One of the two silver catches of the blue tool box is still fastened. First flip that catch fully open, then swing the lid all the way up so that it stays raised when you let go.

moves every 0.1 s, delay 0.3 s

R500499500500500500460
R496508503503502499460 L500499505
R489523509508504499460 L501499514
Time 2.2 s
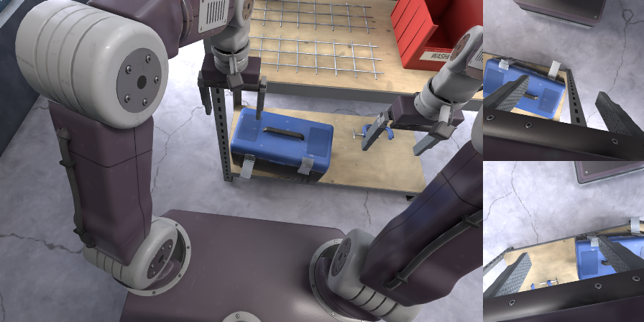C562 R590633330500600500401500511110e563538280 L496626351500600500401500511110e470540295

R484535514509505499477 L501499514
R482541516507504500500
R480544516505502500500 L500499501
R480545516505501500500
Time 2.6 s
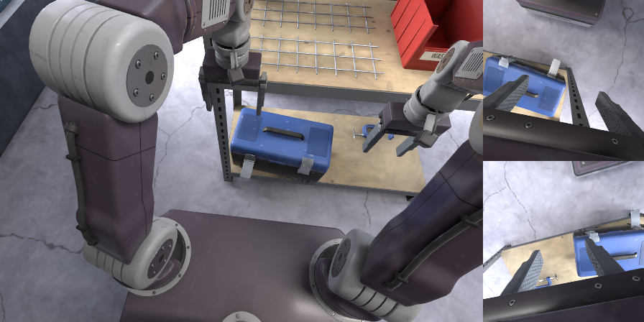C562 R588638332501600505401500514070e562538280 L496626354500600500401500511110e471541298

R481545516505501500500
R481545516504501500500
R481545516504501499500
R481545517505501498500
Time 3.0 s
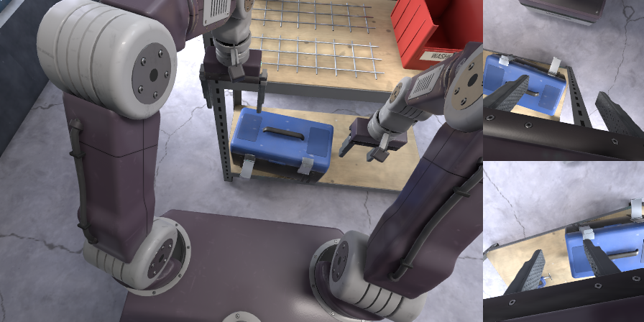C562 R579660340501599513402499518064e564542291 L497626356500600500401500511110e472542299

R481545517506501498500
R481545517507501498500
R481545518509501498500
R482544519510502497500
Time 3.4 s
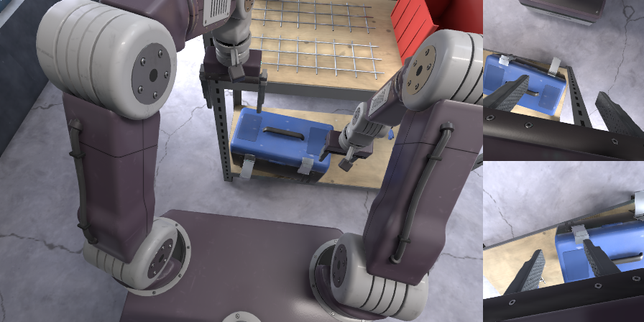C562 R571680347504598518402500520064e563553306 L497626356500600500401500511110e472542299

R485541519511502498500
R490536517512502498500
R494524511510502498500
hold
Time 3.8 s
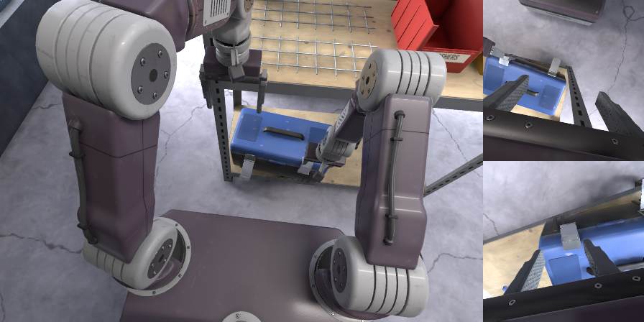C562 R564699355508595530403501522064e558570321 L497626356500600500401500511110e472542299

R499501501
hold
hold
hold
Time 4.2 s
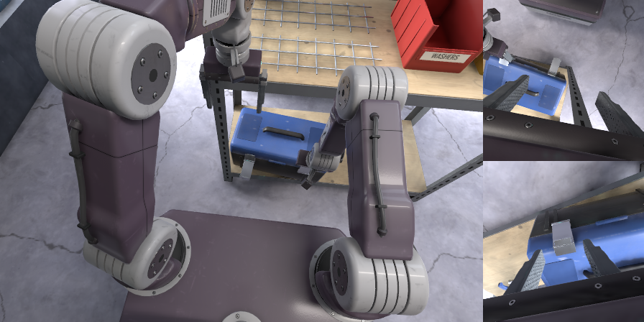C562 R562708359510591539403500524064e555582327 L497626356500600500401500511110e472542299

hold
L500499499
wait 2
R502512505500500500486
R503523510
R503524510
R502518508
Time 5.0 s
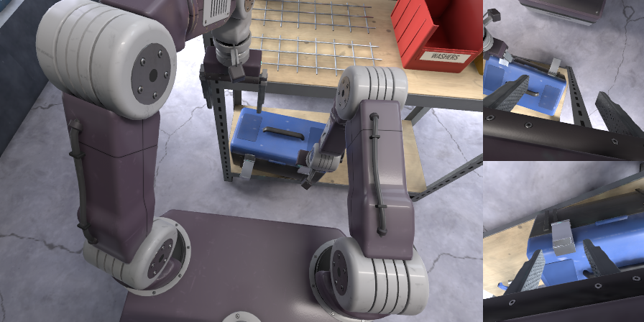C562 R562709359510591540403500524064e555582327 L497626356500600500401500511110e472542299

R502512506
R501507503
R500503501
hold
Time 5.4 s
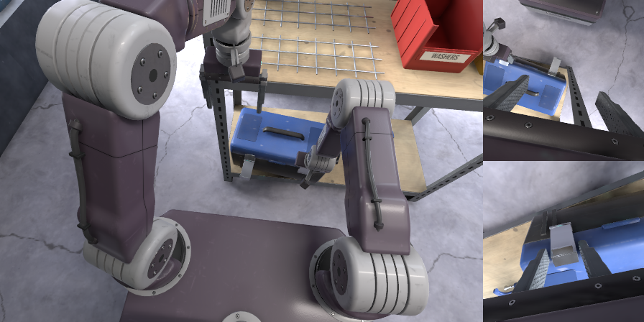C562 R563718363510591539403500524050e556592329 L497626355500600500401500511110e472542299

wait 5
R500498500
hold
hold
hold
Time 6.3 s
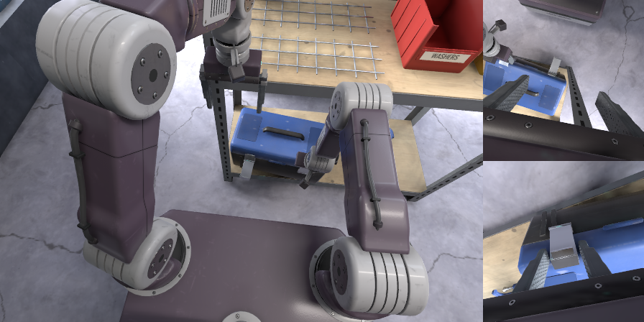C562 R563720364510591539403500524050e556594330 L497626355500600500401500511110e472542299

R500499499500500500494
hold
hold
R500500500500500500494
hold
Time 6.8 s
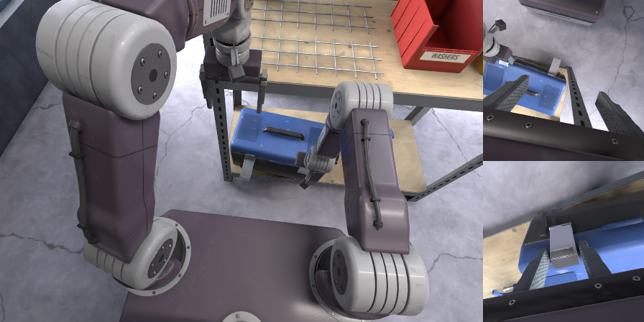C562 R563720364510591539403500524045e556594330 L497626355500600500401500511110e472542299

R500500500500500500494
R499500496
R497501489499500500500
R494504479497500501500
R492508472496500501500
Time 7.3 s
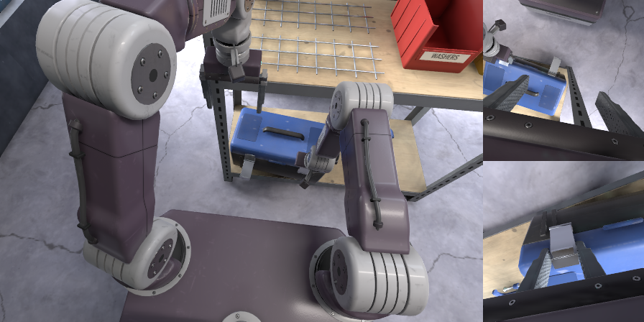C562 R563720364510591539403500524042e556594330 L497626356500600500401500511110e472542299

R492514470495500501500
R493520472495499502500
R494525475495499502500
R495528480495500501500
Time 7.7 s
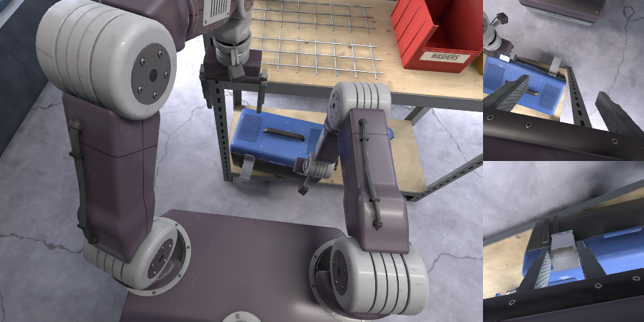C562 R562720357510592538403501525042e555594330 L497626356500600500401500511110e472542299

R496529485496500501500
R497529489496499501500
R498525493496499501500 L500499499
R499518497
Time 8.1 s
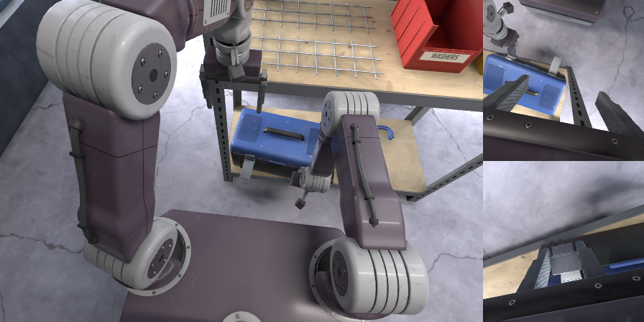C562 R559728347509594533403500525042e553602331 L497626356500600500401500511110e472542299

R499514498497500501500
R500509500
R500508500498500500500
R500508501
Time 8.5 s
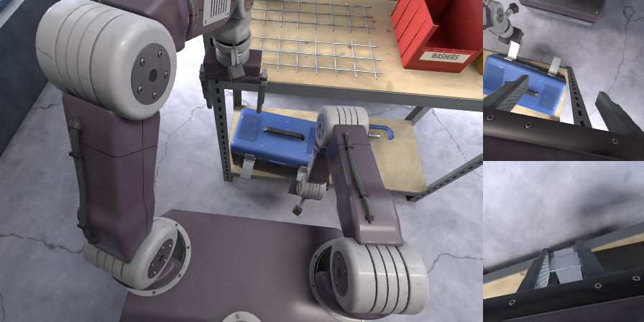C562 R558741343507595529403500525042e553612331 L497626355500600500401500511110e472542299

R500508501
hold
hold
hold
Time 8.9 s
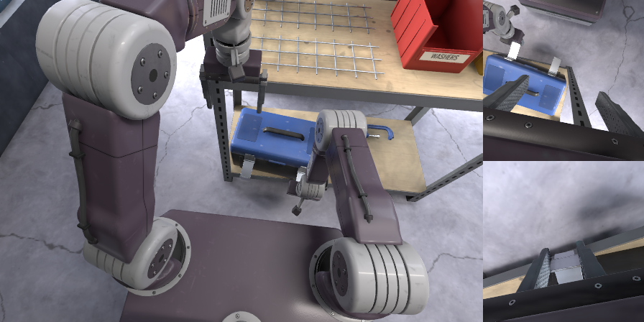C562 R558743344507596528403500525042e554615331 L497626356500600500401500511110e472542299

R500503500499500500540
R500503500499500500540
R500503500500500500540
R500499500500500500523
hold
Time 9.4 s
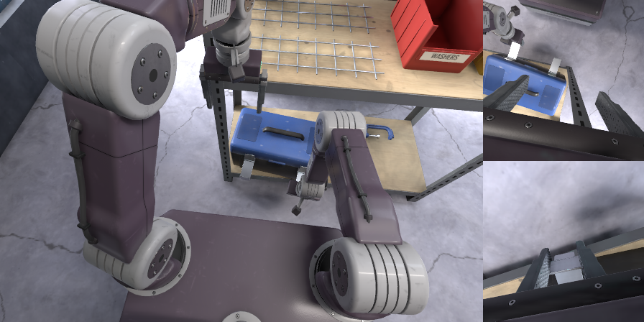C562 R558744344507596527403500525046e554615330 L497626356500600500401500511110e472542299

hold
R498494497498500503500
R495485492494499509500
R493479488491497512500
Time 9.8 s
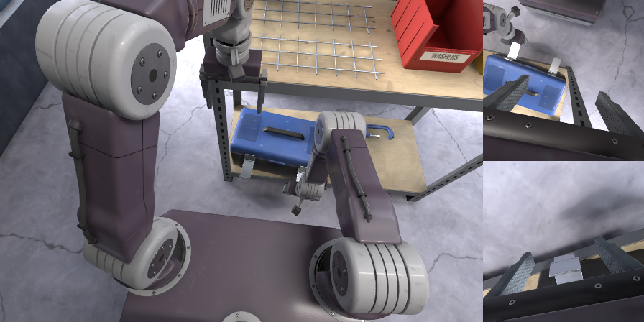C562 R558745344507596527403500525100e554616330 L497626355500600500401500511110e472542299

R491476486490494511500
R492475486490490506500
R492475487491486501500
R492478489492484498500
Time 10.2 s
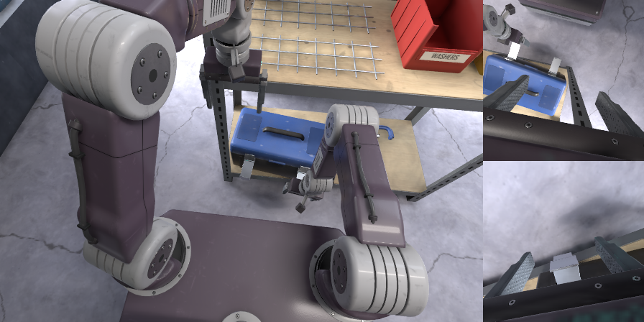C562 R557741341499598521403494524100e559609330 L497626355500600500401500511110e472542299

R492480492494483496500
R493482494495482494500
R493484495496482493500
R492485496496483494500
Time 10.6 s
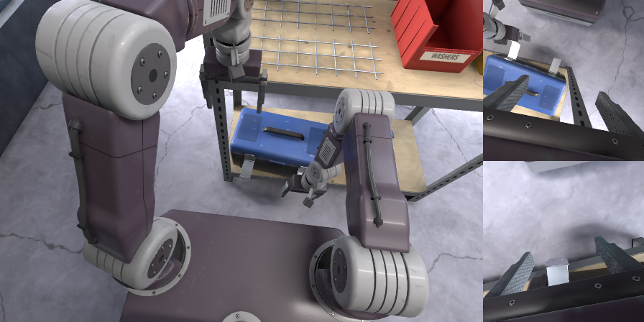C562 R553729336491599505401491506100e559598330 L497626355500600500401500511110e472542299

R491486498497483493500
R492487501498482493500
R493489503498482493500
R493490505499483492500
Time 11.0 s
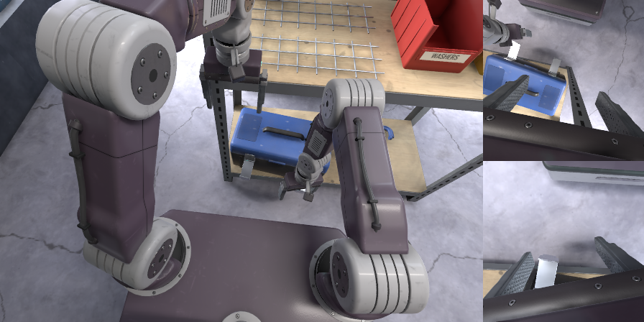C562 R550722334500600498402499480100e550591329 L497626355500600500401500511110e472542299

R492491508500483492500
R493493510501483491500
R494495511501484491500
R495496513503484490500
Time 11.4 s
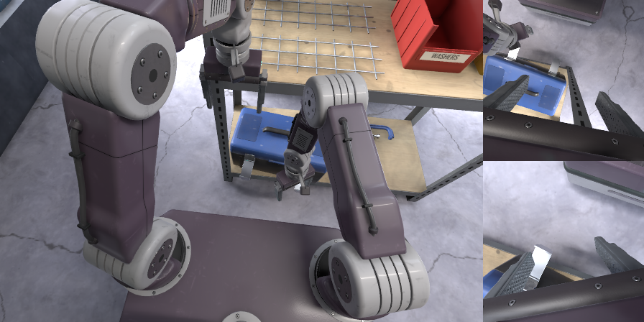C562 R546717336512599496411509455100e540587327 L497626355500600500401500511110e472542299

R495497514504484490500
R495498515505485490500
R495499516506485491500
R495500517507485491500
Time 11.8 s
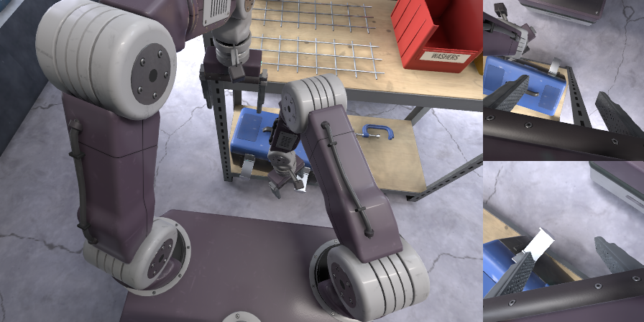C562 R544715340524597501425519437100e531587325 L497626355500600500401500511110e472542299

R495501518508485491500
R495502520509485492500
R495503521510485493500
R495504522511485494500
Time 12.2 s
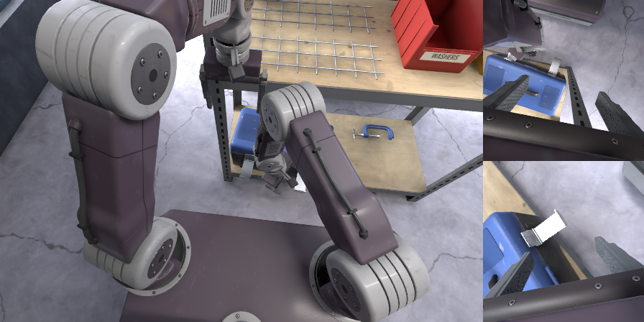C562 R542715348537591518448536423100e523590323 L497626355500600500401500511110e472542299

R495505523512485496500
R495506524513486500500
R495508525513487503500
R495509523513488507500
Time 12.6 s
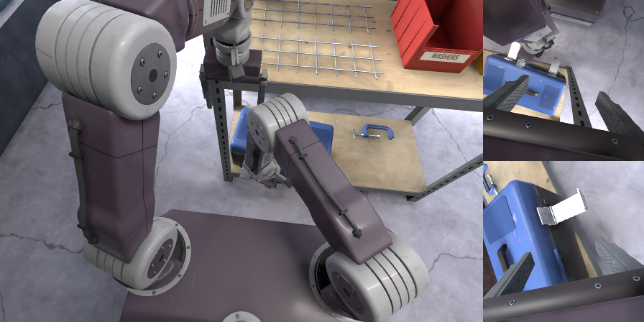C562 R540716356540584536468550419100e517597321 L497626355500600500401500511110e472542299

R496509520512490510500
R498507513508493510500
R500503505
hold
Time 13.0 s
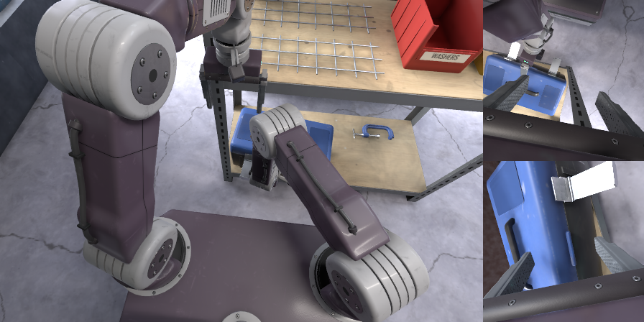C562 R537720368528575560484566426100e520605323 L497626355500600500401500511110e472542299

R501499500501500500500
hold
hold
R502503507
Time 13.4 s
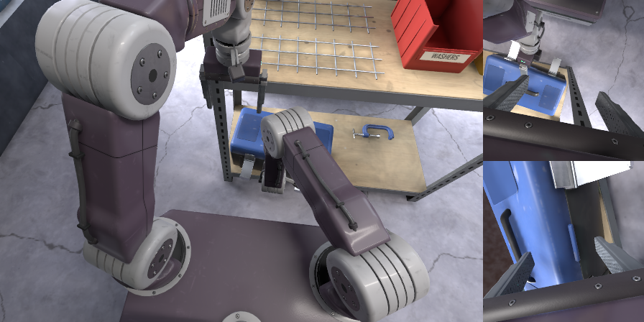C562 R536722371517572567482569430100e525609325 L497626355500600500401500511110e472542299

R504506515
R505506517
R504505515
R503503512
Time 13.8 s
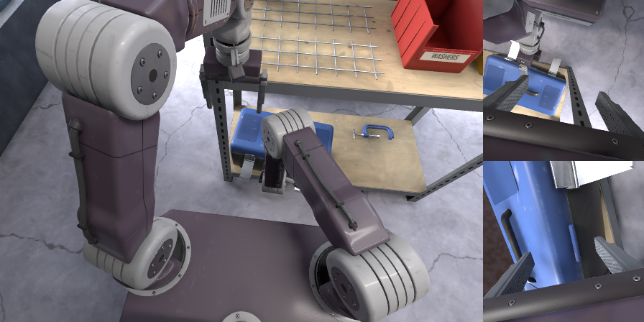C562 R537722371517572567482570430100e525610326 L497626355500600500401500511110e472542299

R503500511
R502498508
R501495505
R501493503
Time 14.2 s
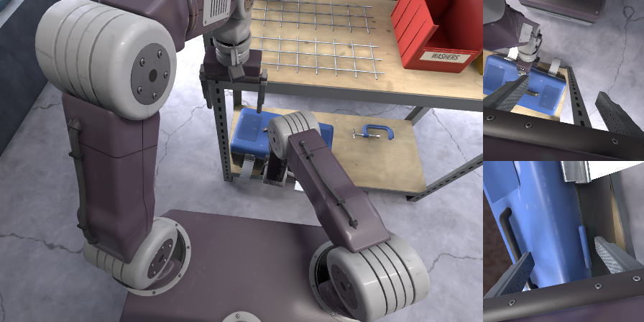C562 R539725379518572567482570430100e529613327 L497626355500600500401500511110e472542299

R501490502
R500487502
R500485502502500500500
R500480503
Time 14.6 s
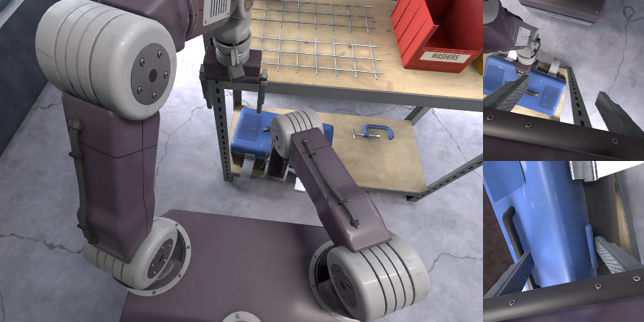C562 R539724381517572567482569430101e530612327 L497626355500600500401500511110e472542299

R501475504502500499500
R501467506505500499500
R502462508508500498500
R503459512509500498500
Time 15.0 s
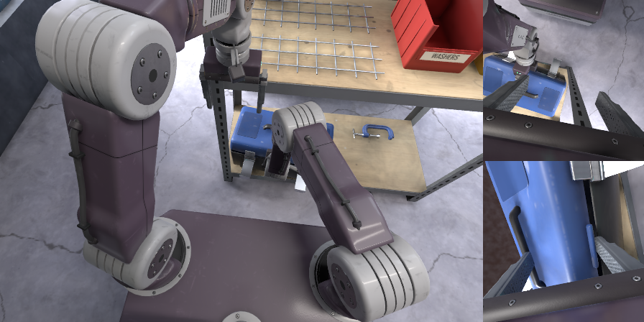C562 R539718382517572567482570430101e530606327 L497626355500600500401500511110e472542299

R504459515510500498500
R505463520510500498500
R506468524509500497500
R506475524508500498500
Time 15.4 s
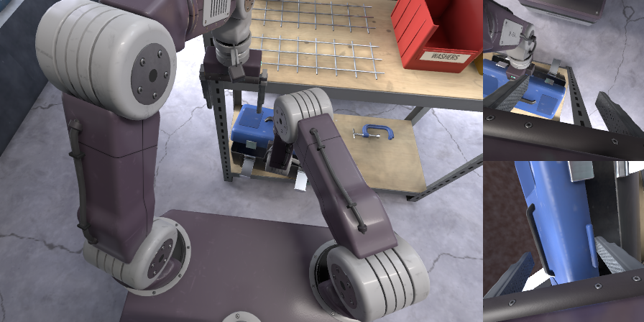C562 R540703385519566573484575436101e530596327 L497626355500600500401500511110e472542299

R505483519507500498500
R503490511
hold
hold
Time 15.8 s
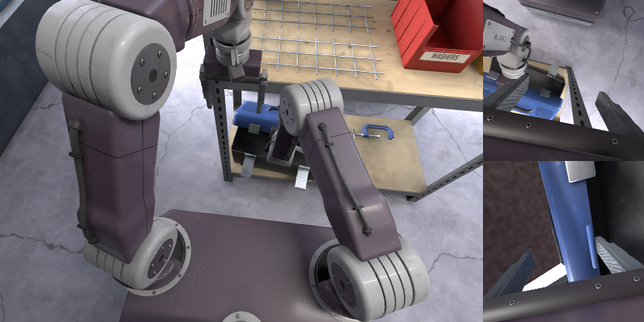C562 R542691392520557580486582444100e532590326 L497626355500600500401500511110e472542299

hold
R500499500501500500460
R500499500501500500460
R500499500500500500460
R500498500500500500460
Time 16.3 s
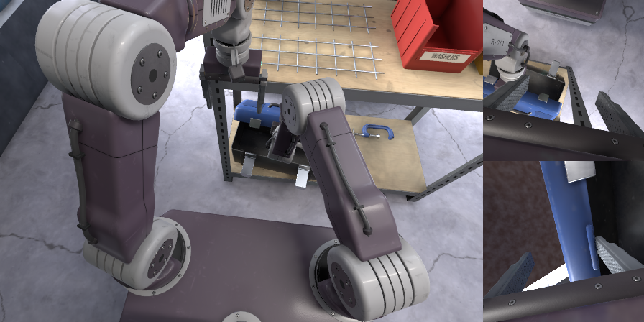C562 R543688396521553582487585448100e533590326 L497626355500600500401500511110e472542299

R500499499500500500465
hold
hold
hold
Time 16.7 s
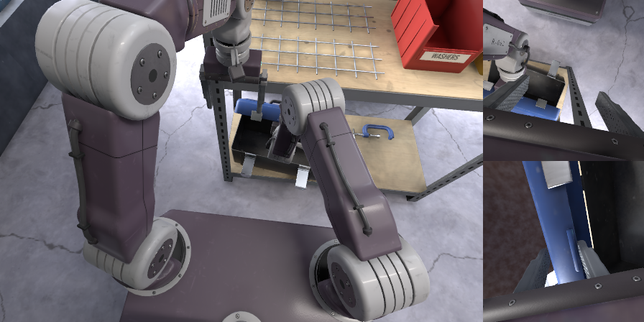C562 R543688396521553582487585448047e533590326 L497626355500600500401500511110e472542299

R501497503502500499500
R502494509507500498500
R504492515511500498500
R505491519512500497500
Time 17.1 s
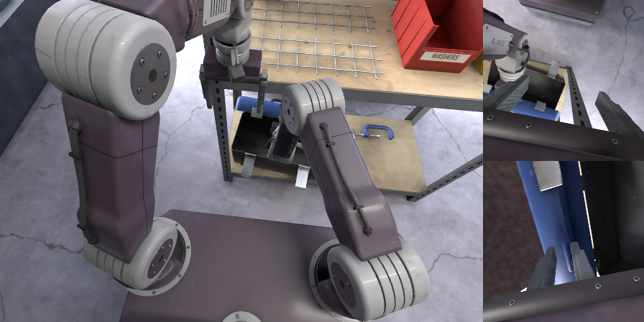C562 R543688397521553582487585449025e532590326 L497626355500600500401500511110e472542299

R505492519511500497500
R504493516510500498500
R503495510507500498500
R501497504
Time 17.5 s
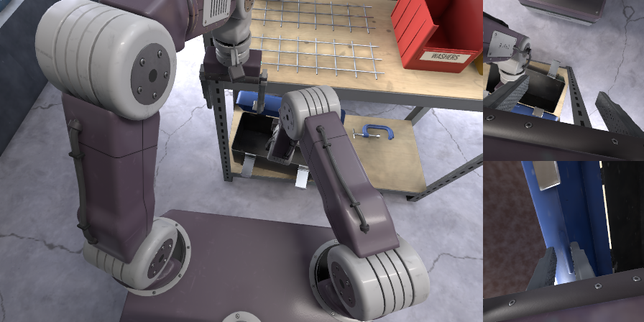C562 R545685404523539589491592462025e533596327 L497626355500600500401500511110e472542299

R500498500501500500500
hold
hold
R501498502501500500496
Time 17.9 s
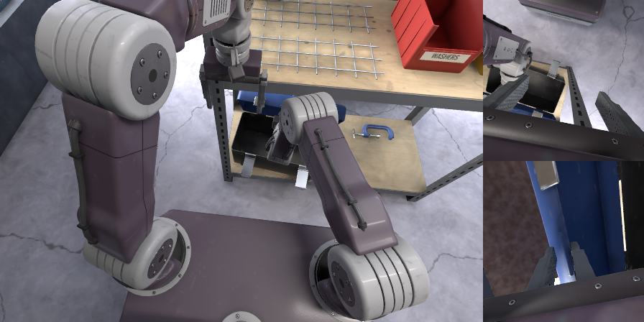C562 R546684407524531592492595470025e534601328 L497626355500600500401500511110e472542299

R501497504
R501497504500500500496
R501496504500500500496
R502495506
R503494509501500500496
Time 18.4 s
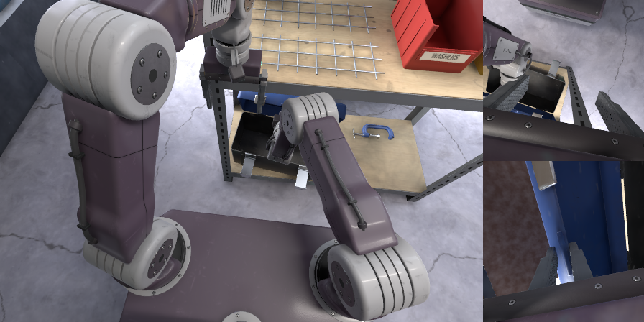C562 R546683409524530592492595470021e534601328 L497626355500600500401500511110e472542299

R504494514
R505493518502500499496
R506493524
R508494530502500500496
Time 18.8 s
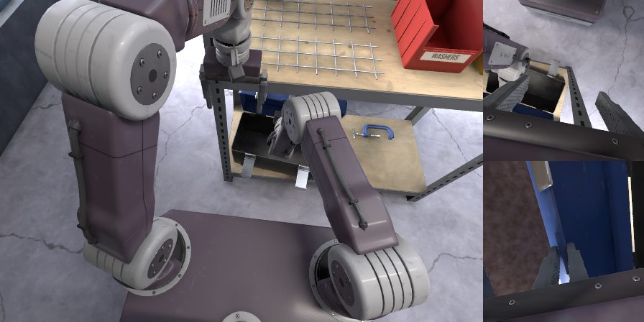C562 R547682412524530592492595471014e535601329 L497626355500600500401500511110e472542299

R509496533503500499500
R509498533504500499505
R508500530504500499500
R507502527503500499500
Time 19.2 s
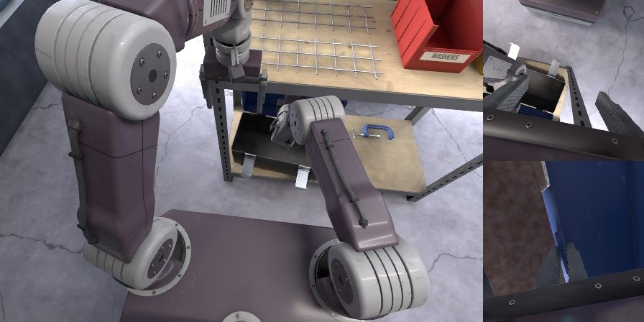C562 R550679424524527593493596474013e538604330 L497626355500600500401500511110e472542299

R506502520503500499505
R504502514
R502500507
hold
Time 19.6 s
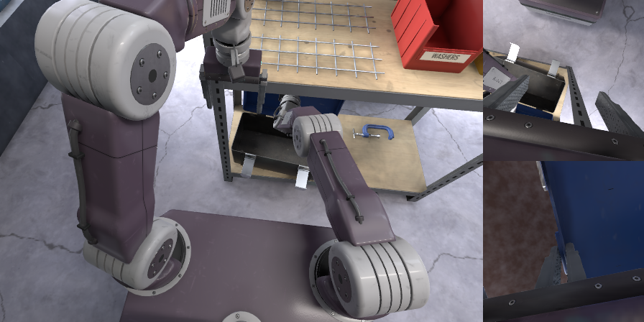C562 R553680437525522594495597478011e542617329 L497626355500600500401500511110e472542298

hold
R500498499501499500529
hold
R501498499501500500500
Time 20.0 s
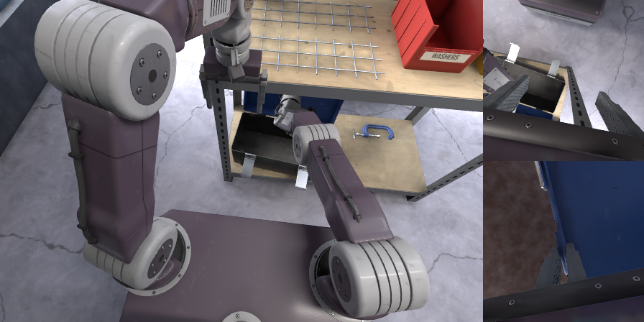C562 R554681440525522594495598479011e543624328 L497626355500600500401500511110e472541298

hold
R500500499
hold
R499499497
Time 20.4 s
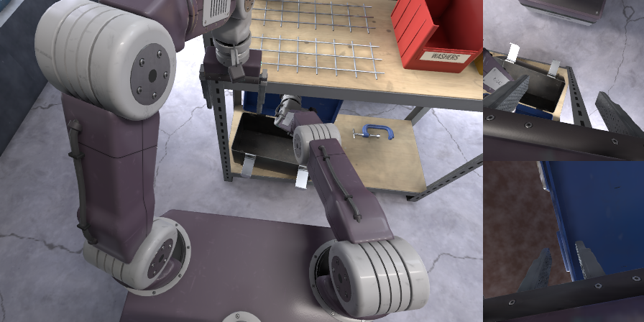C562 R554680440524521595495598480040e543624328 L497626355500600500401500511110e472542299

R496497486
R493494473499500500500
R490493463497500501500
R488494457496500501500
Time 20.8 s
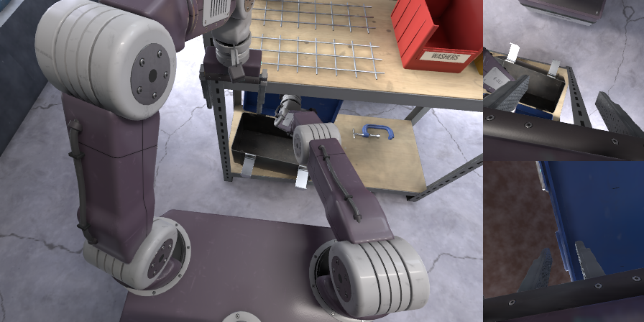C562 R554680439524521595495598480040e543624328 L497626355500600500401500511110e472542299

R488496454494501501500
R488498455493501502500
R491500461493500502500
R493501470494500501500
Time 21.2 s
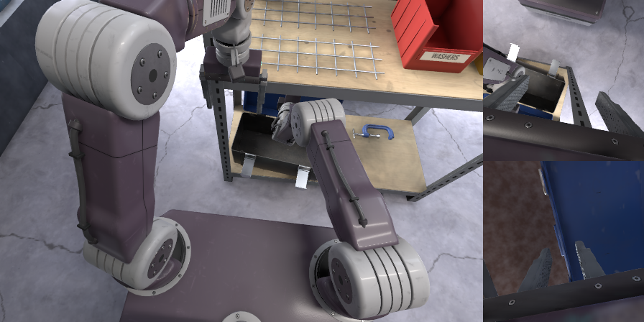C562 R550678425524525594494597476040e539606330 L497626355500600500401500511110e472542299

R496500484496501501500
hold
R500499499
hold
